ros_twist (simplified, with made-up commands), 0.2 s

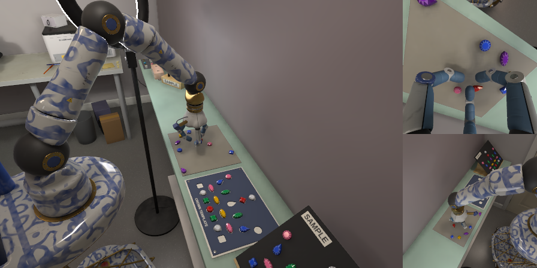R 529 -19 872, -1 -1 -100, 45 89 -1, 23, tips 0 -19 133, 17 10 133, -17 10 133. Base. Camera 43 -568 1467, 55 58 -60, 73 -68 1

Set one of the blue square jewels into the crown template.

twist: {linear: {x: 0.104, y: 0.190, z: -0.010}, angular: {x: 0.02, y: -0.01, z: 0.30}}
gripper: {position: 0.023}
thumb: {thumb_x: 0.000, thumb_y: 0.000, thumb_z: 0.000}
index: {index_x: 0.000, index_y: 0.000, index_z: 0.000}
middle: {middle_x: 0.000, middle_y: 0.000, middle_z: 0.000}
cmd_vel: {linear: {x: 0.000, y: 0.000}, angular: {z: 0.00}}
